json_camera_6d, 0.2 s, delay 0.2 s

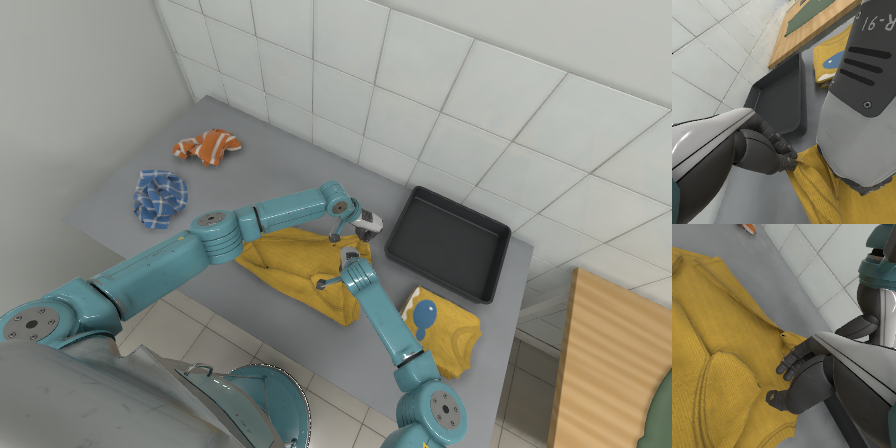R 26 140 892, -8 56 82, 4 -82 56, 27, tips 16 25 124, 21 68 126, 4 68 125. L 86 40 920, -8 47 88, -100 2 -9, 0, tips 12 -41 125, 22 -48 125, 4 -49 125. Base. Camera 1692, 7 -47 -88
{"right": {"position": [0.026, 0.140, 0.892], "rotation": [-0.996, -0.074, -0.045, 0.035, -0.824, 0.565], "gripper": 0.027, "thumb": [0.016, 0.025, 0.124], "index": [0.021, 0.068, 0.126], "middle": [0.004, 0.068, 0.125]}, "left": {"position": [0.086, 0.040, 0.920], "rotation": [0.059, 0.884, -0.464, -0.995, 0.017, -0.094], "gripper": 0.000, "thumb": [0.012, -0.041, 0.125], "index": [0.022, -0.048, 0.125], "middle": [0.004, -0.049, 0.125]}, "base": [0.000, 0.000, 0.000]}

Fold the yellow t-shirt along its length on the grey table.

{"right": {"position": [0.026, 0.154, 0.864], "rotation": [-0.992, 0.050, -0.114, -0.103, -0.851, 0.515], "gripper": 0.028, "thumb": [0.015, 0.025, 0.124], "index": [0.021, 0.068, 0.126], "middle": [0.004, 0.068, 0.125]}, "left": {"position": [0.086, 0.040, 0.920], "rotation": [0.060, 0.884, -0.463, -0.995, 0.018, -0.095], "gripper": 0.000, "thumb": [0.020, -0.082, 0.103], "index": [0.017, -0.023, 0.111], "middle": [0.005, -0.037, 0.118]}, "base": [0.000, 0.000, 0.000]}
